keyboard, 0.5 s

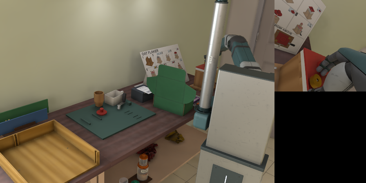R 559 623 1935, 12 98 17, -12 -15 98, 44, tips 15 17 125, 21 76 126, 5 77 126. Base. Camera 1613, 2 40 92, 100 -5 0

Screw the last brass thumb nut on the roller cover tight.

> a1 f4 k4 q10 l8 x1
